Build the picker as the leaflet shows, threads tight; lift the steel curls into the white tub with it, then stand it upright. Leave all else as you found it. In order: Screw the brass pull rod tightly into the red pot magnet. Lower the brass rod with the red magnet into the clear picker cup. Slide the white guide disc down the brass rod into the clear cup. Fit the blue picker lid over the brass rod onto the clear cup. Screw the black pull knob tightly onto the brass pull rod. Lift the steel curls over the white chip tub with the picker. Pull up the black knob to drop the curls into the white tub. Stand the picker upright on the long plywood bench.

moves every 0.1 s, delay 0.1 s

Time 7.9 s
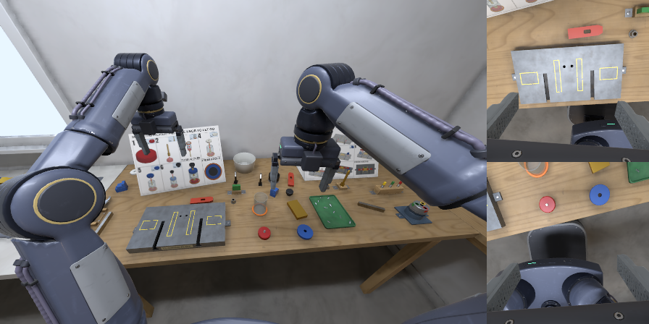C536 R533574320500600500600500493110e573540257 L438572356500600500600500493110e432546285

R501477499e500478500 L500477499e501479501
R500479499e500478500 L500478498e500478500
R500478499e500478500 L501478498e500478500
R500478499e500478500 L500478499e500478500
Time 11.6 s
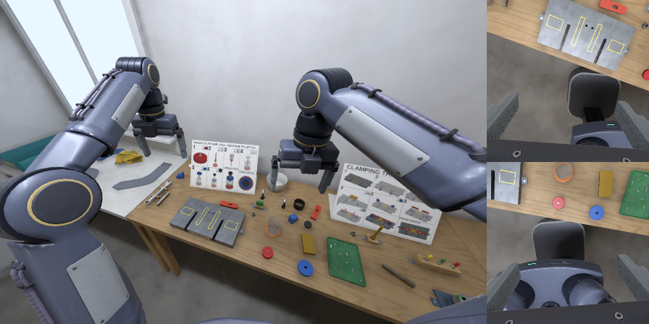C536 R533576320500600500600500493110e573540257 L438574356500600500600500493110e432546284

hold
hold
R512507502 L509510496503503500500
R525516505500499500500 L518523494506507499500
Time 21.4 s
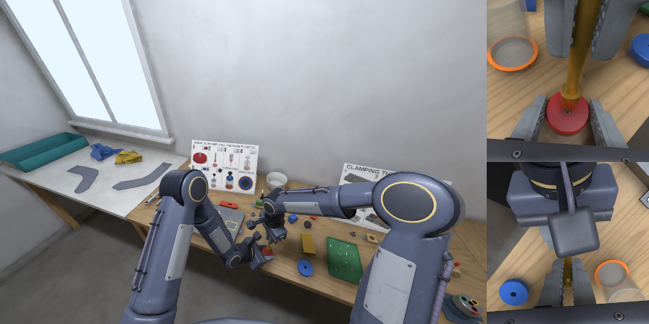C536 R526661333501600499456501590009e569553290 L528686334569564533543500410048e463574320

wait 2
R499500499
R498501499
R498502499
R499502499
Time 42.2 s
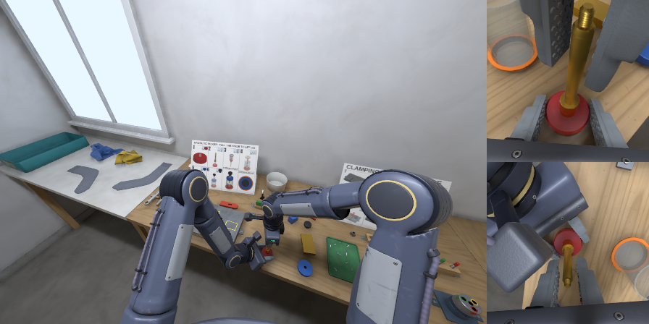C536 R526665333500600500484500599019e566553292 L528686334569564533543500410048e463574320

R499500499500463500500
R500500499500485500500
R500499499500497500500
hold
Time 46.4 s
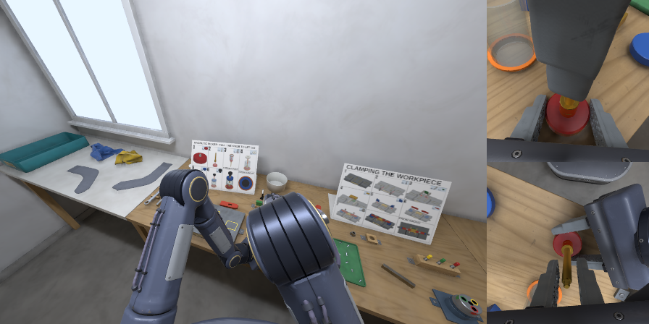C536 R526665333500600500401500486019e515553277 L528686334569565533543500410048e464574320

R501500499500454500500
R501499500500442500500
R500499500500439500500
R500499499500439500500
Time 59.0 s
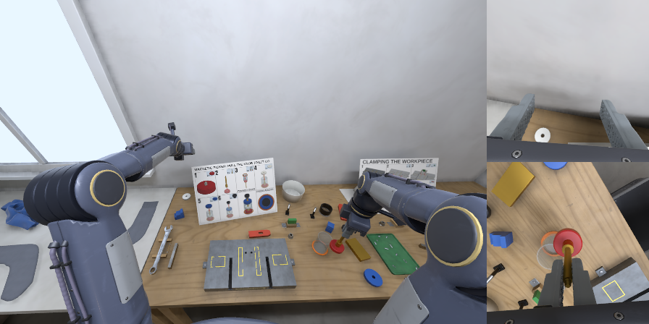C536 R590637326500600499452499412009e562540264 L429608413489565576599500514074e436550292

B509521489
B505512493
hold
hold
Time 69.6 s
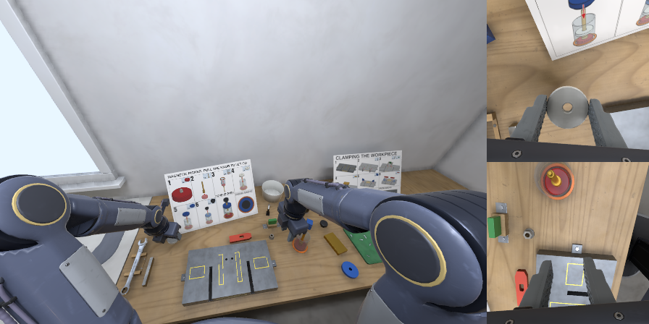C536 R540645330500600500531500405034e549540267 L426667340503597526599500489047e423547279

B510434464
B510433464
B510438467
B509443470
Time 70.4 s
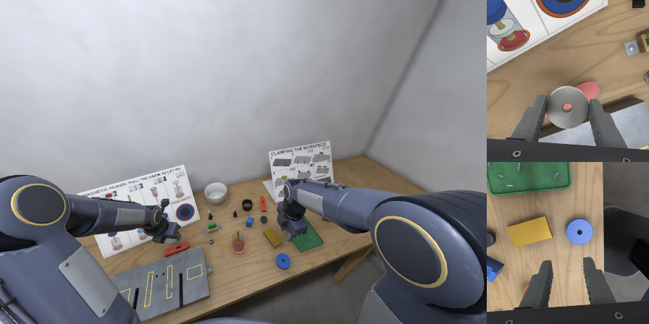C536 R539645330500600500531500405034e548540267 L425667340502597526599501489047e421547279

L498500499500500499500
hold
hold
hold
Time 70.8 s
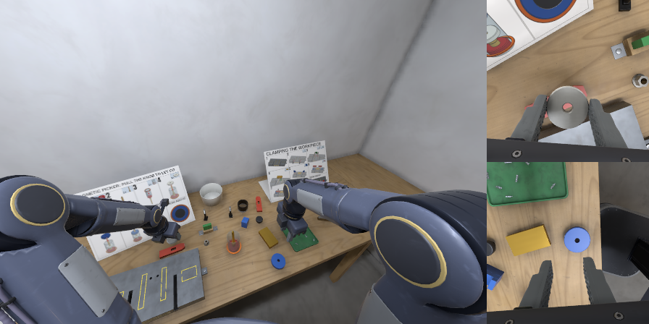C536 R540645330500600500531500405034e549540267 L426667341503597526599500489047e423547279

hold
R500508497500493500500 L511495499
R498517495500486500509 L523491499
R497526493500479500500 L535487499
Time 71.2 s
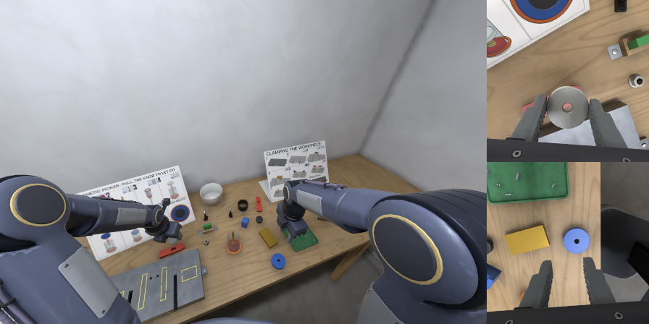C536 R539648330500600500539500408034e549541269 L430665341503597526599500489047e424546278

R497531492500475500529 L543485500500501500500
R497534491500472500500 L548484500
R496533491500472500528 L550483500500501500500
R496530491500475501500 L551482500500501500500
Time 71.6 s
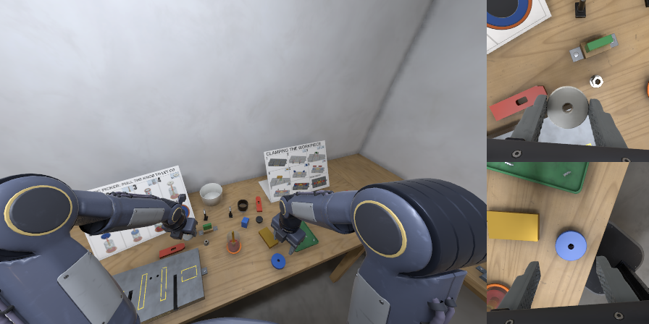C536 R538662327500600500571500429077e548543277 L448659341503597526599500488047e431543277

R497525493500479501500 L551482500
R498519495500484500500 L551483499500501500500
R498513496500488500500 L550483499
R499507497 L549483500
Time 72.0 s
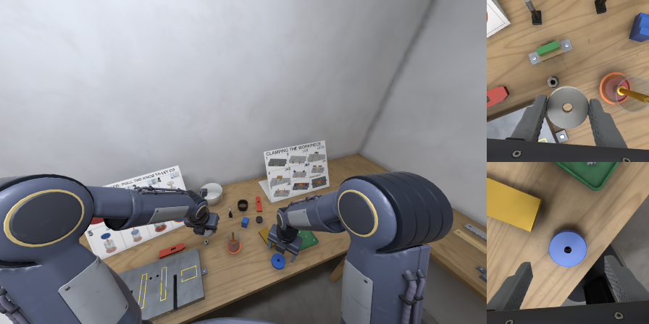C536 R536671325500600500586500449082e547546283 L469652341503597525599501487047e438542277

L547485500500501499500
L542491500
R500499499500500500500 L534497499
L522505499
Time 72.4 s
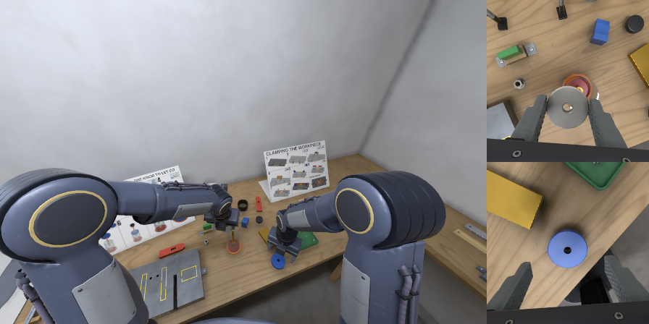C536 R536672324500600500587500451082e547547284 L486648341503597525599500487047e446542279

R500499499 L512510499
L505508500
hold
hold
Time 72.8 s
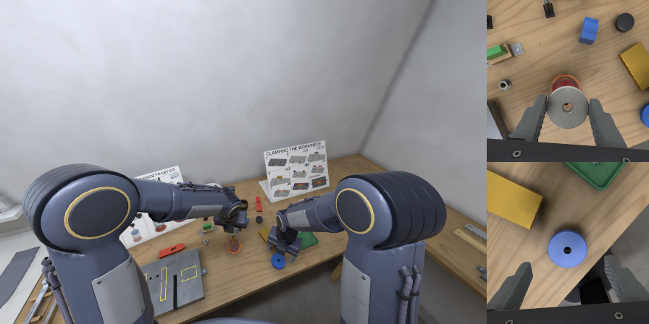C536 R536671324500600500587500451082e547547284 L489651342504597525599500486047e449542282

hold
hold
hold
R499500499 L499500499
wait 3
R500510499 L500501499
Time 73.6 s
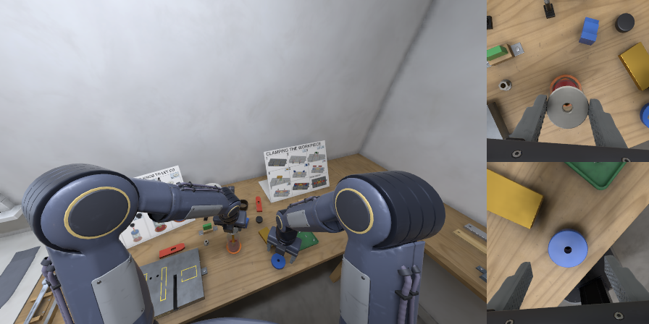C536 R536672324500600500587500451082e547547284 L489651342504597525599500486047e449542282

R500521500501500500500 L499502499
R500528500 L499505500
R499527500 L500506500
R500522499 L500507499
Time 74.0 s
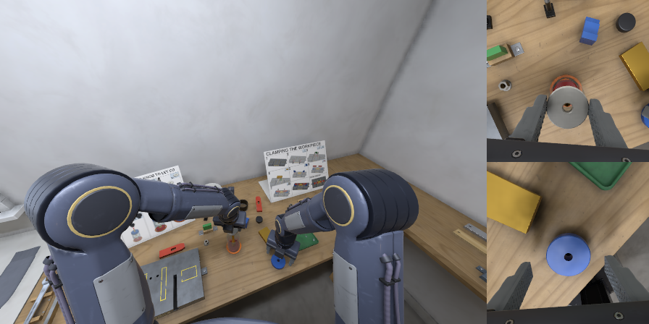C536 R536680325500600500587500451082e544552292 L489653342504597525599500486047e450543283

R500516499 L500508498
R500508499 L500512498
R500503499 L500515499
L500516499
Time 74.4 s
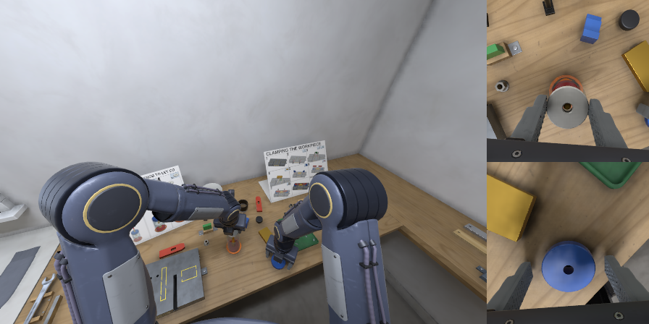C536 R536686324500600500587500451082e543555296 L489657342504597525599500486047e453544285

L500514499
L500513499
L499510499
L499507499
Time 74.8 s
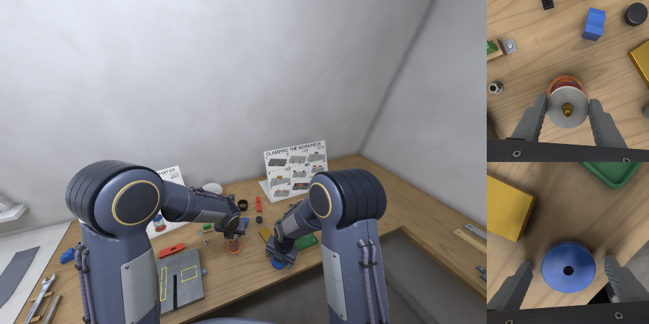C536 R536686324500600500587500451082e543555296 L489663342504597525599500486047e456546289

L500504499
hold
hold
hold
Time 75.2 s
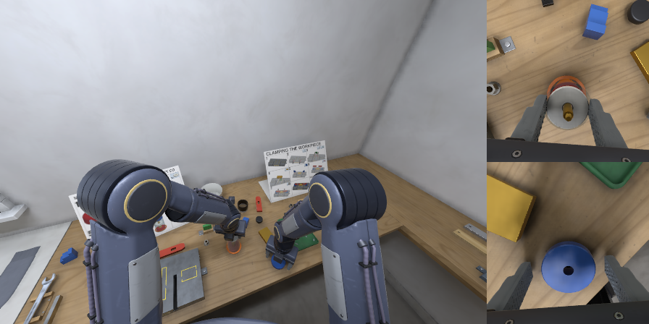C536 R536686324500600500587500451082e543555296 L489665342504597525599500486047e457546289

R500499499500500500460
R500499499500500500460
R500500499500500500460
hold
R500500499500500500460
R500499499500500500460
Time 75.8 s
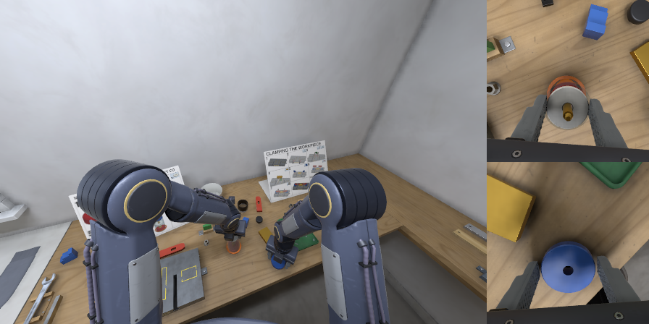C536 R536686324500600500587500451057e543555296 L489665342504597525599500486047e457546289

R500499499500500500490
R500499499500500500490
R500499499501500500490
hold
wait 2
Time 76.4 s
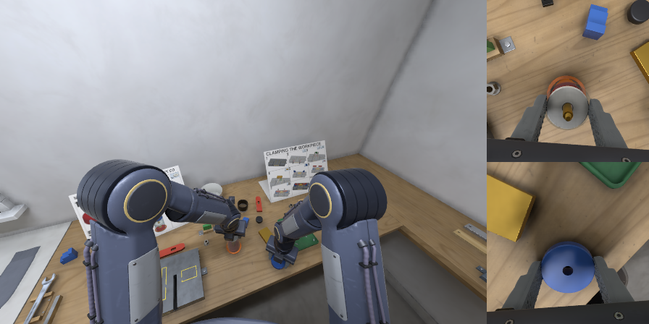C536 R536686324500600501587501451057e543555295 L489665342504597525599500486047e457546289

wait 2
R500499500499500499500 L500499499500500501519
R500498500 L500498499
R499488500 L500488499
R497475500 L499477499
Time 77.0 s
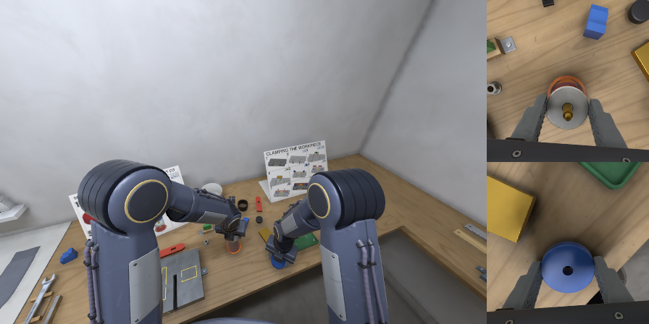C536 R536685324501600500587499451057e543554294 L489664341503597525599501486047e456546288

R490463501500498500500 L494466498
R482457504500497500500 L487464497
R474456508500497500500 L471476496
R468456511500496500500 L457491495
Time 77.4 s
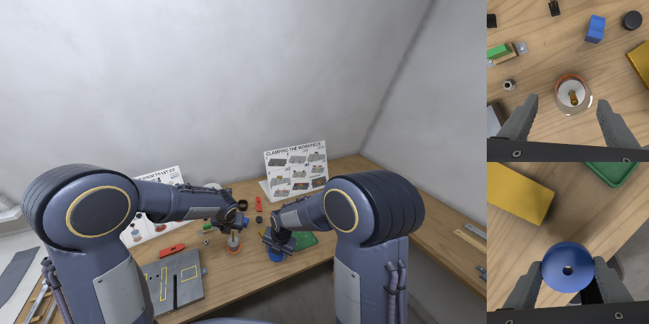C536 R530668327500600500588500453057e544546283 L483651341503597526599501486066e446542280

R463459512500495500500 L449501495500500500500
R461462513500495500500 L452504495
R459467514500495500500 L458504495
R456472514500494500500 L465504495
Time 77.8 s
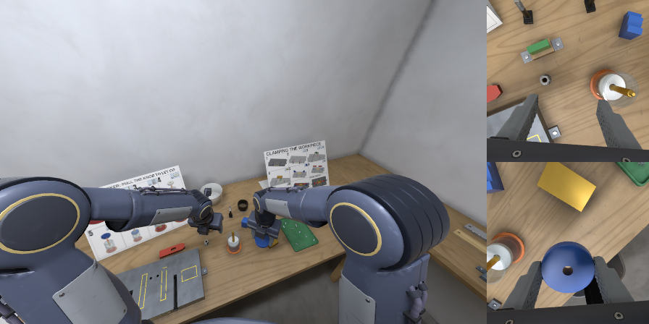C536 R514653333501600500592499460057e540545278 L464652339503597525599500486066e435541274

R454479515500494500500 L473502496
R453486515500494500500 L480502497
R459495514500495501500 L490501498
R466502511500495501500
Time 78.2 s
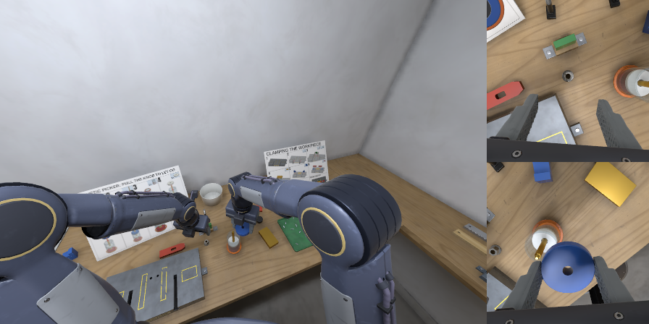C536 R495647339501600500595499468057e531548281 L455653338503597525599500486066e432542272

R478509507
R488512503
R496509501
hold
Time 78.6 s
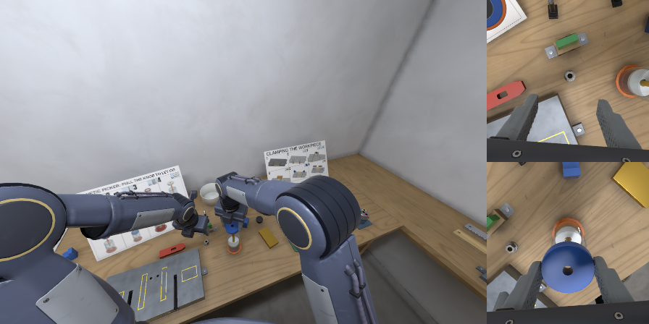C536 R489651341501600499595499470057e526552285 L455653338503597525599500486066e432542272

R501500499500499500500
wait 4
L501499499
R502499499
hold
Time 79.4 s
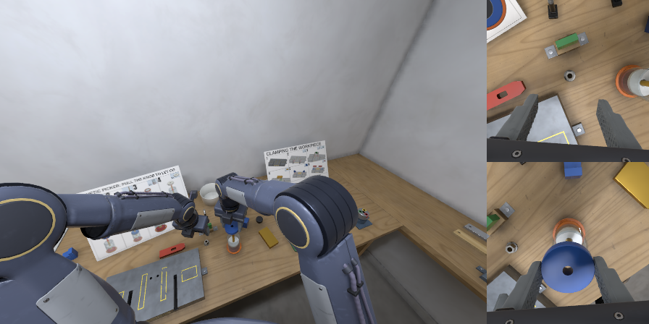C536 R489651341501600499596499471057e526552285 L455653338503597525599500486066e432542272

hold
L501499499
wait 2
R501500498501500501500 L501499499
R501501497
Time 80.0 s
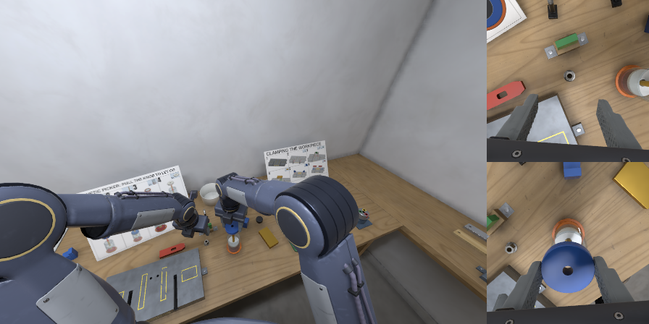C536 R489651341500600500596500471057e526552285 L455653338503597525599500486066e432542272

R501501496
R501502497
R501503498
R501506499
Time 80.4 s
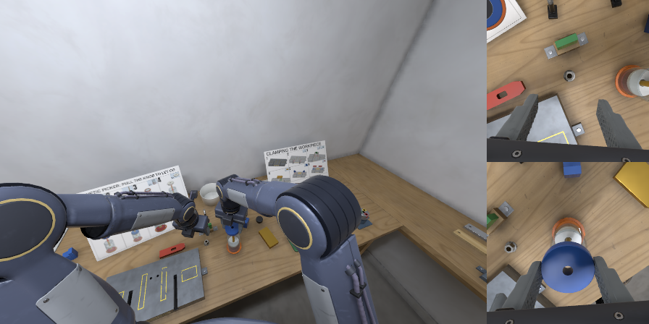C536 R489652340500600500596500471057e526552285 L455653338503597525599500486066e432542272

R501507499
R501511499
R501515499
R501517499
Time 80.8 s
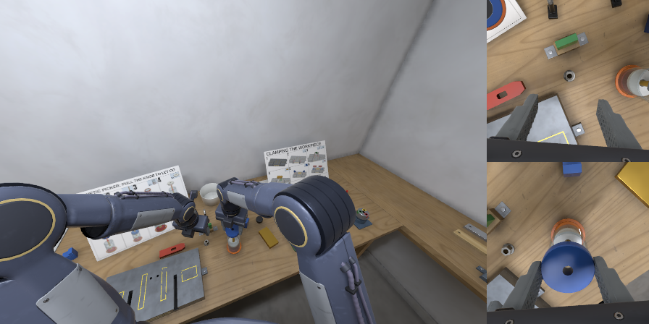C536 R489657340500600500596500471057e525553287 L455653338503597525599500486066e432542272

R501517499
R501515499
R501512499
R500509499
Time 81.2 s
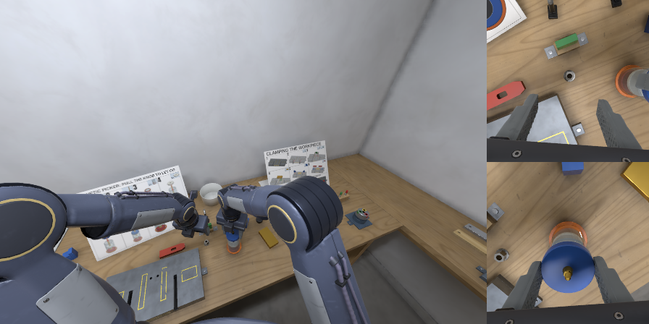C536 R489663340500600500596500471057e523556289 L455653338503597525599500486066e432542272

R500507499
R501506499
R501505499
R501506499
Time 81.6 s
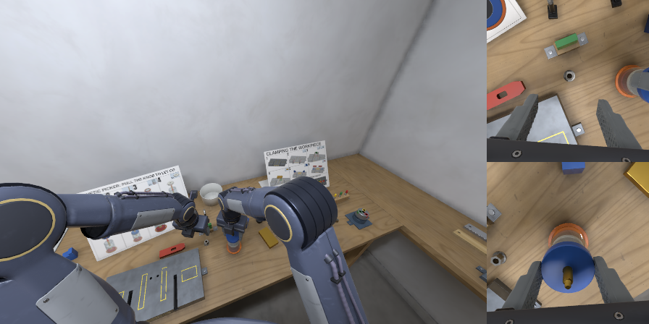C536 R489666341500600500596500471057e522557290 L455653338503597525599500486066e432542272

R501508499
R500508499
R500508498
R500506498
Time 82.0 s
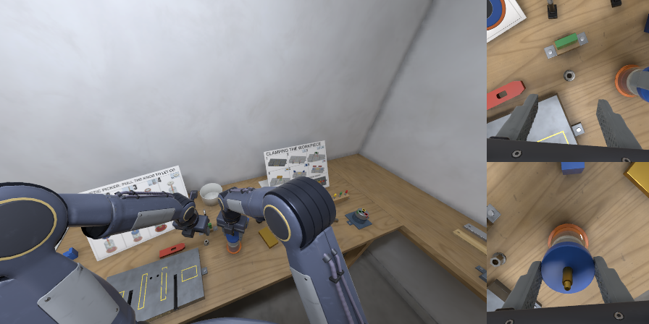C536 R489666341500600500595500470057e522557291 L455653339503597525599500486066e432542272

R500502498
R500499498
R500496498
R500495498
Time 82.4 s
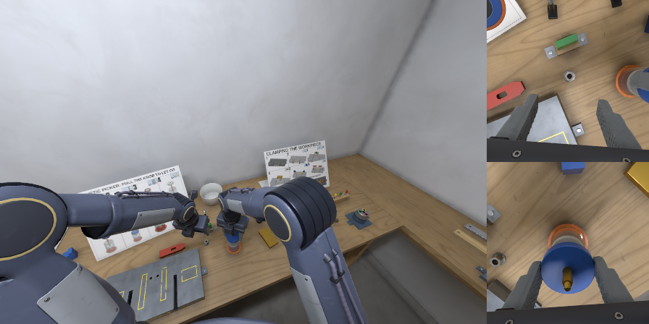C536 R489666340500600500596500471057e522557290 L455653338503597525599500486066e432542272

R501494499
R501495499
hold
hold
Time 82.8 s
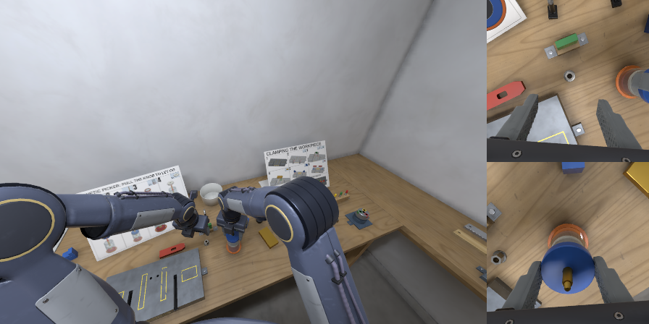C536 R489665340500600500596500471057e523556289 L455653338503597525599500486066e432542271

hold
R501500499
R501501499500500500519
R501501499
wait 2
